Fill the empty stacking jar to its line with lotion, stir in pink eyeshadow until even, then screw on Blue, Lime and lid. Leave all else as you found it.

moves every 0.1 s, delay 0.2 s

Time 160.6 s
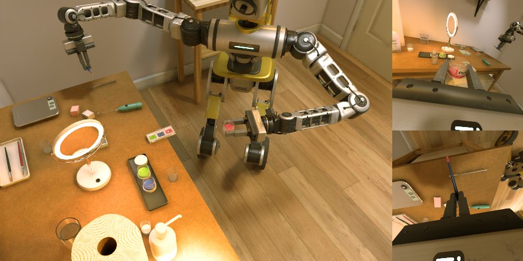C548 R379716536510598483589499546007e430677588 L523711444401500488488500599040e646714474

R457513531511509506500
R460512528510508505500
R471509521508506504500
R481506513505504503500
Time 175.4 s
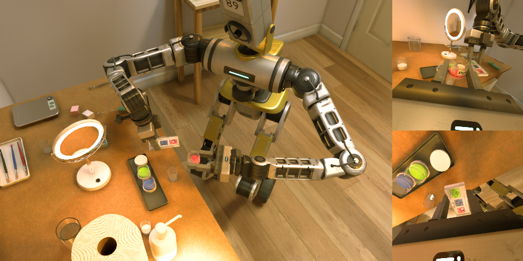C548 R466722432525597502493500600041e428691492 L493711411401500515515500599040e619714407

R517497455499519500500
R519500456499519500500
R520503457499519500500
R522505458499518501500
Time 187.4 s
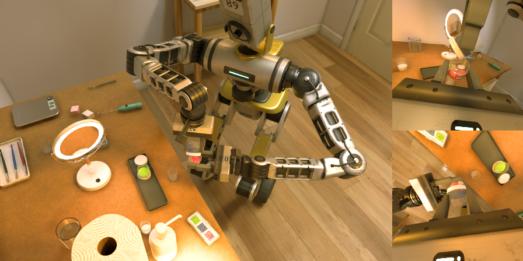C548 R497695410500600500401500515039e456657467 L493711411401500516516501599040e619714407

R500493500
R500499500
hold
hold
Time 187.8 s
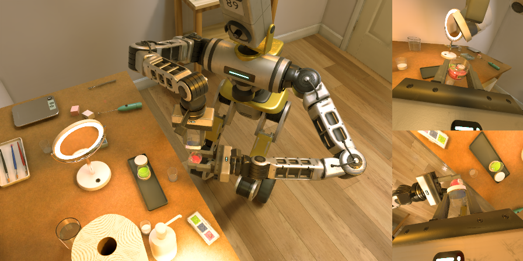C548 R497690410500600500401500515039e457655467 L493711411401500516516500599040e619714407

hold
hold
R496500499501505500500e501494503
R492500499502511500500e501490505
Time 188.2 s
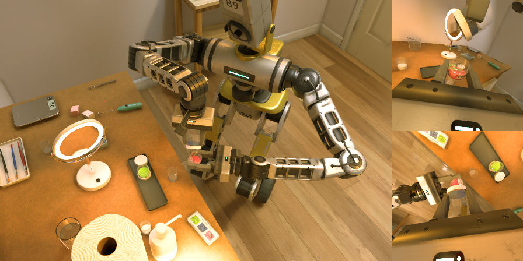C548 R497690410500600500401500515039e457655467 L493711411401500516516500599040e619714407

R490499499503515499500e500494503
R489500498503517499500e500499501
R488501498504518499500e500501500
R488501498504518498500
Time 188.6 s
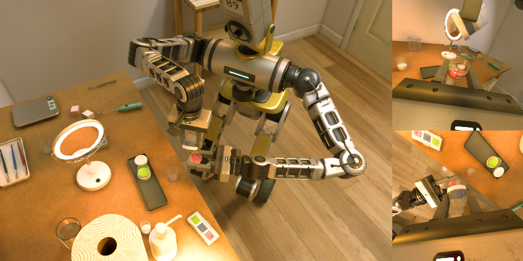C548 R493690410501600504405500532039e458652468 L493711411401500516516500599040e619714407

R488501497503518498500
R488501497503518498500
R489502497503518498500
R489502497503518497500
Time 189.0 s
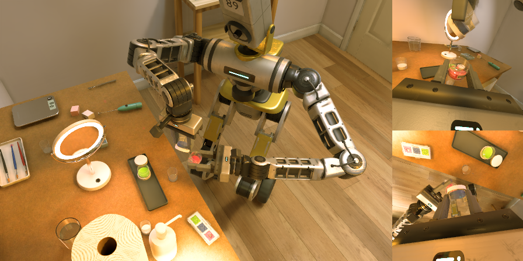C548 R488691409506599509419500559039e457653468 L493711411401500516516500599040e619714407

R489502497503518497500
R489502496503517497500
R489502496502517497500
R489502496502518497500
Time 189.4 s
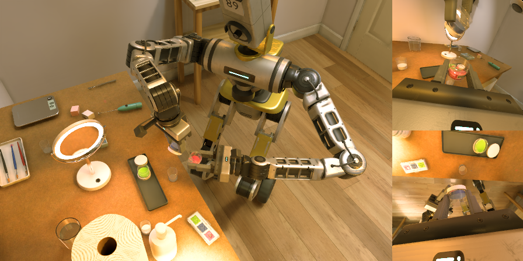C548 R483691407514598511438500579039e455655468 L493711411401500516516500599040e619714407

R490503496502518496500
R490503495502518496500
R489503495501518496500
R489503495501518496500
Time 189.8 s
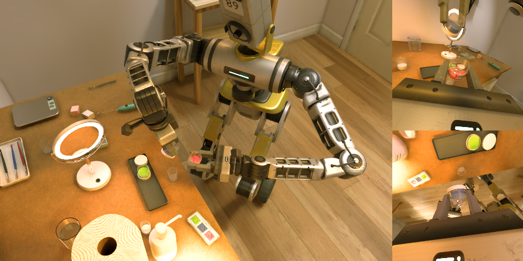C548 R479693406521597509459500591039e453657469 L493711411401500516516500599040e619714407

R490503495501518496500
R490503495501518496500
R490503495500517496500e492500507
R489503495500517496500
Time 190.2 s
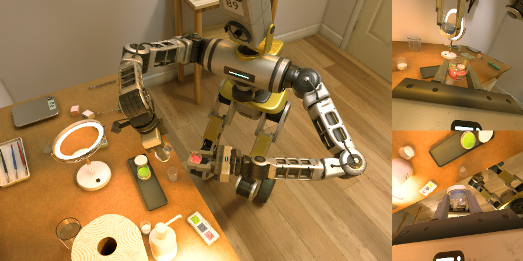C548 R474694403529595503489500599039e450659471 L493711411401500516516500599040e619714407

R489502495500518496500
R489503494499518496500
R492504494499518496500
R494506495499518496500
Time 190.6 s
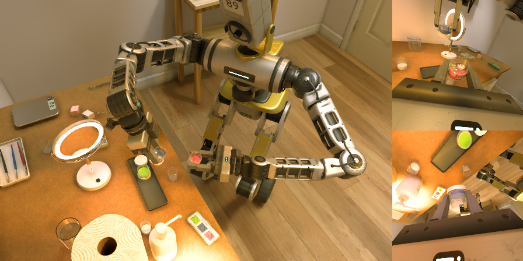C548 R469695401535593494516500599039e446660474 L493711411401500516516500599040e619714407

R497508496499517496500
R499510497498517495500
R500511497497518495500
R500511497497518496500
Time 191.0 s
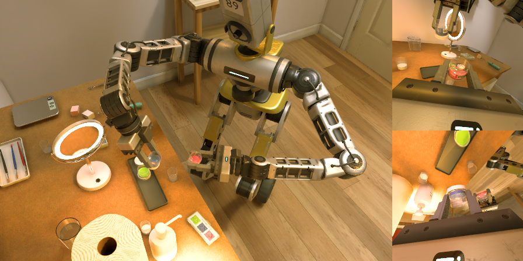C548 R467699399538591482542500591039e440662479 L493711411401500516516500599040e619714407

R500510497498517496500
R500510497497517496500
R500510497496518496500
R500510497496518496500
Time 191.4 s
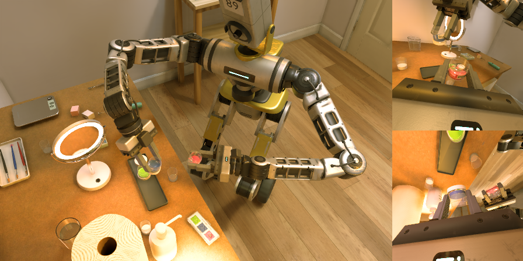C548 R467704397537587468565500576039e435664485 L493711411401500516516500599040e619714407

R499510497497518497500
R499510498496517497500
R498510498496517497500
R498510498496518498500
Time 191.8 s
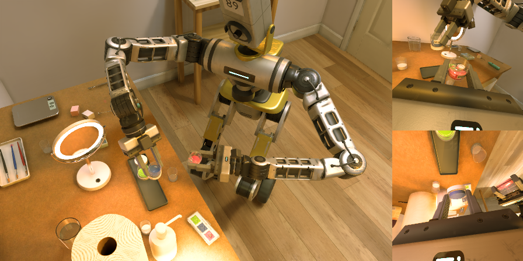C548 R467708396531584456581500558039e432664491 L493711411401500516516500599040e619714407

R498510498496518498500
R497510498495518498500
R496511498495518498500
R497510499495518499500
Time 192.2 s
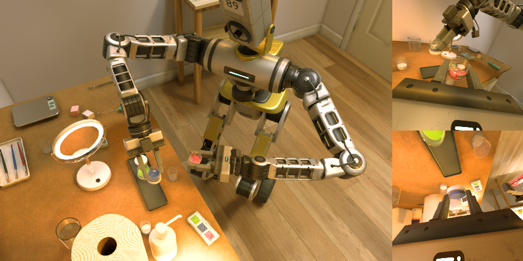C548 R466712395521580443594500534039e431663494 L493711411401500516516500599040e619714407

R497510499495518499500
R496511499495517499500
R495516500496516500500
R496521500497514500500
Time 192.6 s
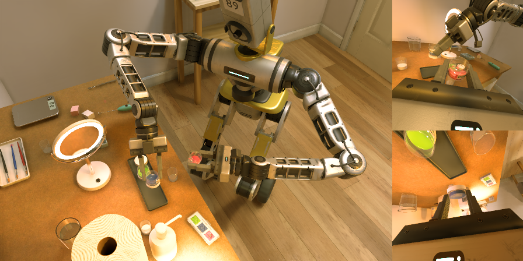C548 R464718395503574433600500505039e432660494 L493711411401500516516500599040e619714407

R498526499498508500500
R499528499499503500500
R500524500
R500518501
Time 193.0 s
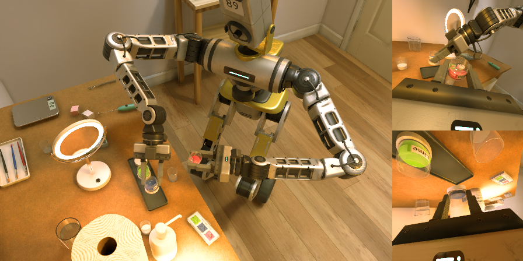C548 R463727394494572431600501492039e431665491 L493711411401500516516500599040e619714407

R500513500
R500509500e501502497
hold
hold
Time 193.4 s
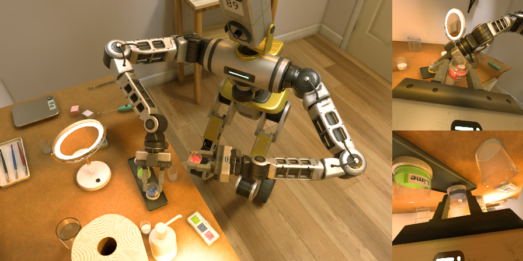C548 R463734394494572431600500492039e431669490 L493711411401500516516500599040e619714407

hold
hold
hold
hold
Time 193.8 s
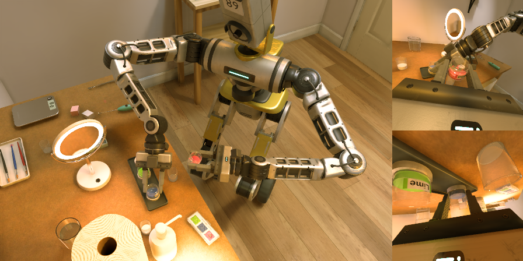C548 R463735394494572431600501492039e431669490 L493711411401500516516500599040e619714407

hold
R500500500500500499514
hold
R500500500500500500500
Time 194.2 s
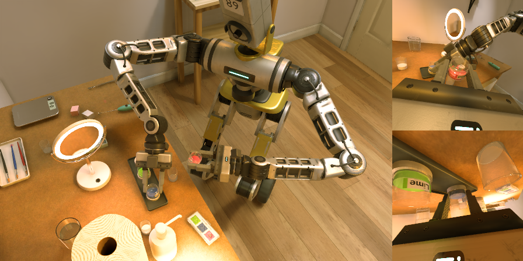C548 R463735394494572431600500492039e431669490 L493711411401500516516500599040e619714407

R500500500
hold
hold
R500496500 L499504497500498499500
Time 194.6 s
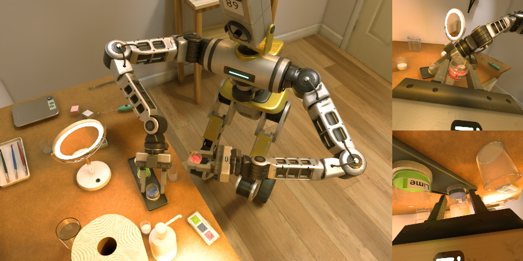C548 R463735394494572431600500492053e431669490 L493711411401500516516500599040e619714407

R500488500 L497510492500494497500
R500480500500499500500 L496517485500489495500
R502474500501496500500 L495522481500486493500
R504477501503492500500 L495525478500484493500
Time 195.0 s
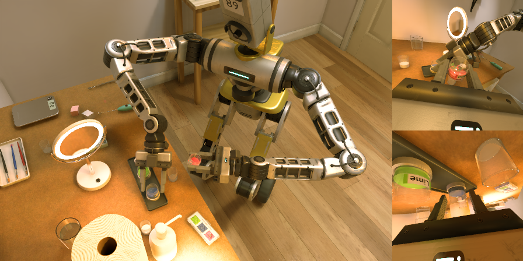C548 R463731394494572431600500492053e431666491 L492714408400503509509500600040e619710405

R506487501505487501500 L495527476500483492500
R508496500505483501500 L496527479501485492500
R509499500505482500500 L497525486501489494500
R509500501506483501500 L499523492500494497500
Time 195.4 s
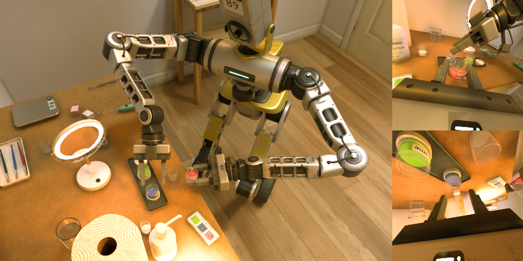C548 R465723395504575434600501507053e432662492 L490725399402513486486500599040e612699400

R508500501506483502500 L500521497
R508499500505482502500 L500516500500499500500
R507500500505482502500 L500510501
R507499501505482502500 L500505500
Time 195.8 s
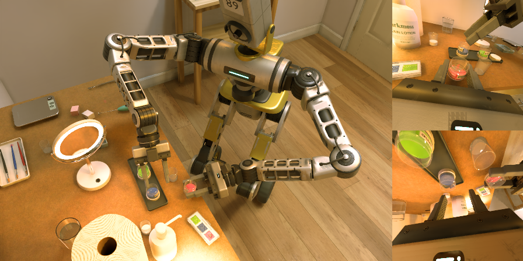C548 R469723395519581444594500533053e432665491 L489735396404517478478500598040e610703400

R508499501505482503500
R507499500504482503500 L500501500500500500510
R506499500504482503500
R505499500504483504500 L500500500500500500503
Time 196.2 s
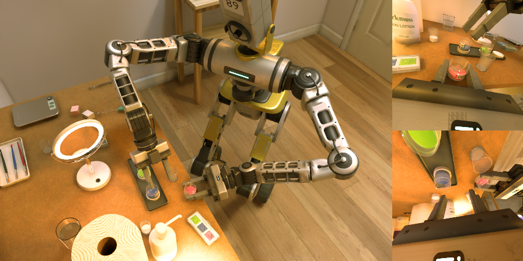C548 R472723395530585457582500557053e433668486 L489737396404517478477500597040e610705401

R505498499504483504500
R504498498504483505500 L500500500500501500509
R503497498503483505500
R502497498503483505500
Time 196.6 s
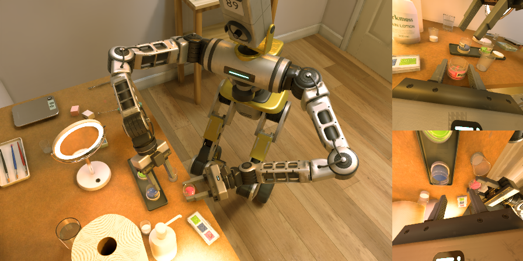C548 R475722395535589471564500577053e438670479 L489737396404517478477500597047e610705401

R501498498503482505500
R500498497503482505500 L500500501500500502500
R498498497502483505500 L500500501499500505500
R496499498501483505500 L500499500499500507500
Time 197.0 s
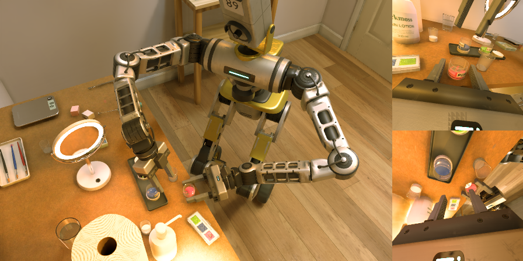C548 R475721394533593487538500593053e444670472 L489737396404516478478500598056e610706401

R494501499501483506500 L501499500498500507500
R493502499501483506500 L501500500498500507500
R493502499501483506500 L501500500498500508500
R494502500500483506500 L501500500499500506500
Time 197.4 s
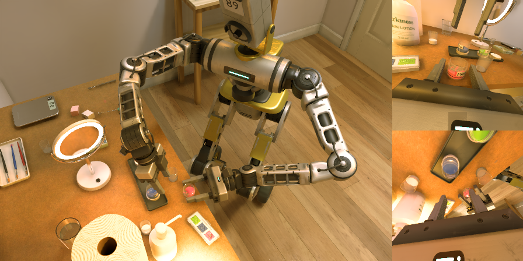C548 R473721393528596495516500599053e450671467 L489737396403507478478500598056e613715405

R493503501500483506500
R493503501499482505500
R493503501499482505500e506496497
R494503501499483506500
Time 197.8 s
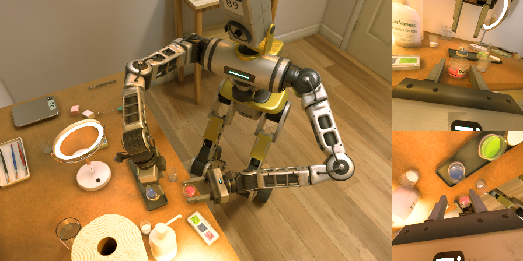C548 R470722393520598502489500599053e453671464 L490737396402500478478500598056e613719408

R493502500498483506500
R493503500498483505500
R494504501498483505500
R494504501497483505500
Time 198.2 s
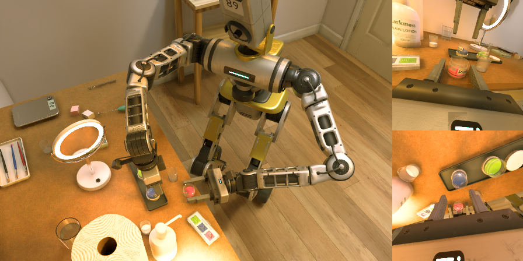C548 R467723394511599504463500593053e455670463 L490737396402500478478500598056e613719408

R493503500497483505500
R494503500497484504500
R495503500498486504500
R496502501498490503500
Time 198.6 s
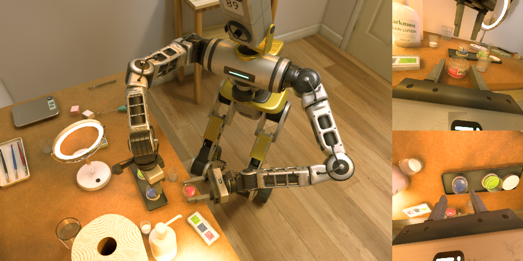C548 R465725394503600502440500580053e453669464 L490737396402500478478500598056e613719408

hold
hold
hold
hold
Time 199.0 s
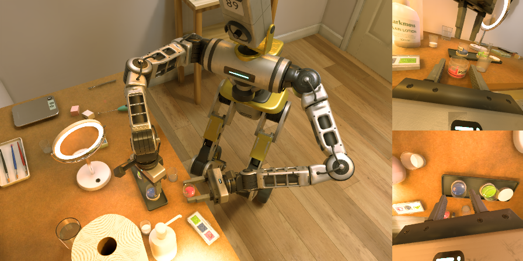C548 R463725394500600500431500573053e452669465 L490737396402500478478500598056e613719408

hold
hold
hold
L500500500500500500460
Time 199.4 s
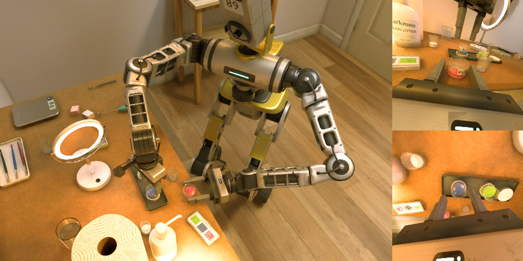C548 R463725394500600500431500573053e452669465 L490737396402500478478500598056e613719408

L500500500500500500460
L500500500500500500460
hold
L500500500500500500460
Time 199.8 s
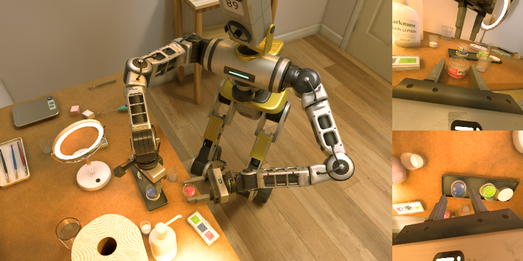C548 R463725394500600500431500573053e452669465 L490737396402500478478500598056e613719408

L500500500500500500490
L500496500500500500490
L500490500500500500490
L500482501500501500500
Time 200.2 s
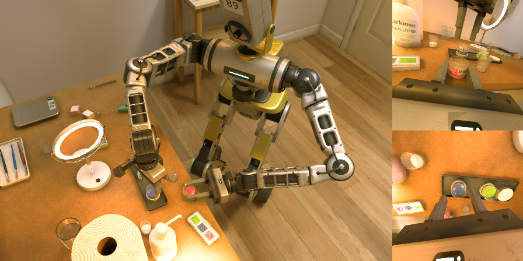C548 R463725394500600500431500573053e452669465 L490737396402500478478500598040e613719407

L500475504500505500500
R500503500 L501469508500510501500
R500508500 L502466512500514501500
R500514501 L504468517500516500500
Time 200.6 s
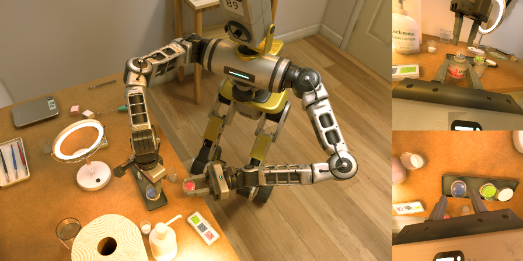C548 R463726394500600500431500573053e452669465 L490726398401500486486500599040e615714406

R499520501 L507472523500516500500
R499520501 L508478522500514500500
R500516500 L506484518500511500500
R500510500 L503490512500507501500
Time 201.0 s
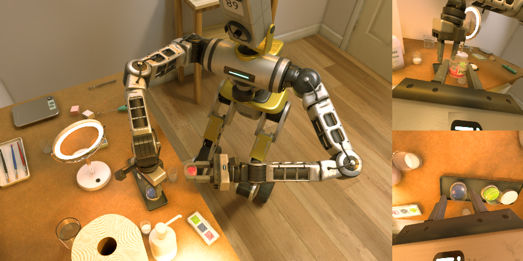C548 R463732394500600500431500573053e451673465 L492715405400500506506500600040e619720410

L501496505
R500501500
hold
R500500500500500500460
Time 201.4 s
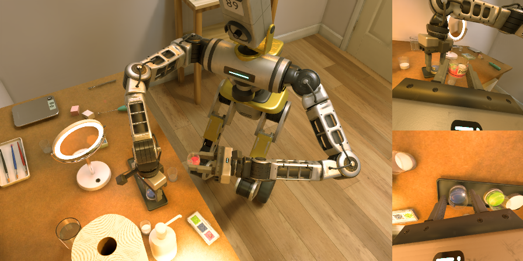C548 R463736394500600500431500573053e451674465 L494711409401499515515500599040e619721411

R500500500500500500460
R500500500500500500460
R500500500500500500490
R500500500500500500490
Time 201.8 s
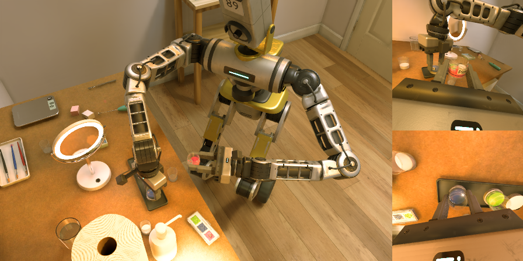C548 R463736394500600500431500573040e451674465 L494711409401499515515500599040e619721411

R500500500500500500490
hold
hold
hold
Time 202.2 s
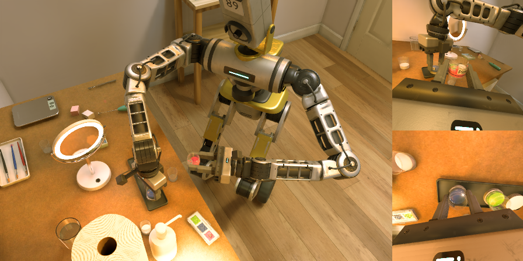C548 R463736394500600500431500573040e451674465 L494711409401499515515500599040e619721411

hold
R500492500
R501482500
R502471501500498500500
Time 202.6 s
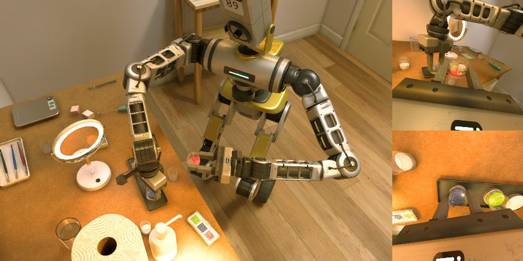C548 R463735394500600500431500573040e451673465 L493712409401499515515500599040e619721411

R505463502501496500500
R511457505501490500500
R518454508500485500500
R521453509500483500500
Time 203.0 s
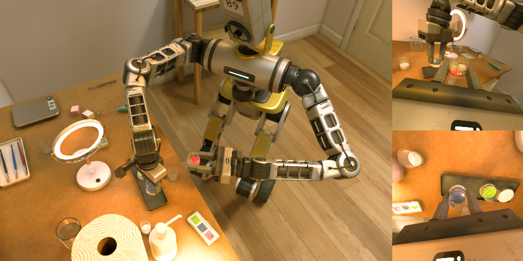C548 R466719395500600500426500567040e452666466 L494712409401499515515500599040e619721411

R522454509501483500500
R524457510501482500500e511477503
R526463512500482500500e509479504
R534480514500483500500e507486503
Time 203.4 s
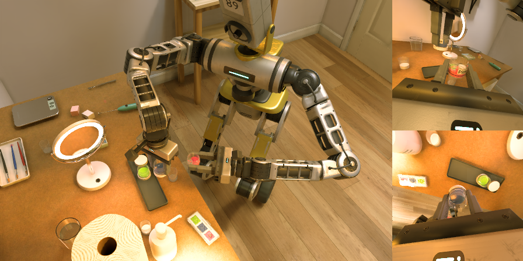C548 R474702399500600500413499548040e455656468 L494712409401499515515500599040e619721411

R540497516500484500500
R540506517500485499500
R534509515500487499500
R520513509501492499500
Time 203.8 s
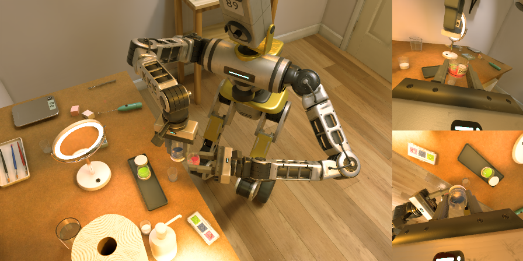C548 R490695405499600500403499524040e457652469 L494712409401499515515500599040e619721411

R508514503
R501510500 L500500500
hold
R500500500
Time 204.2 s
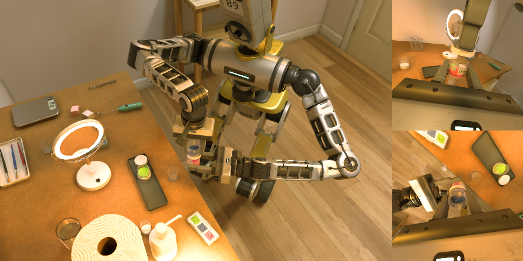C548 R497700409500600501401500514040e457654468 L494712409401499515515500599040e619721411

hold
hold
hold
hold
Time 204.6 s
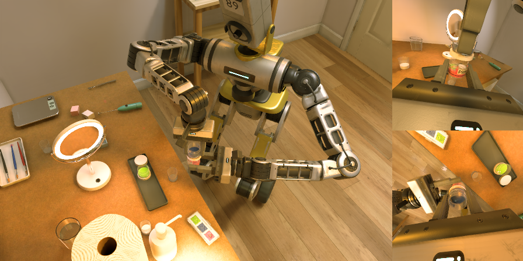C548 R497700409500600501401500515040e457654468 L494711409401499515515500599040e619721411

R499502500
R498504500
R498506501
R499505501
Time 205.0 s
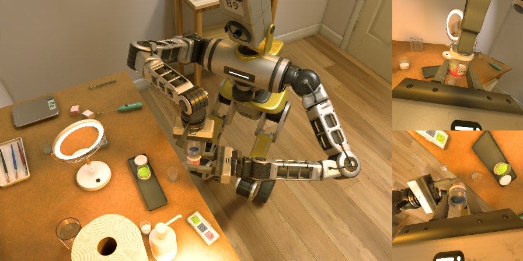C548 R497701409500600501401500515040e457655468 L494711409401499515515500599040e619721411

R500505500
R500505500
R500503500
hold
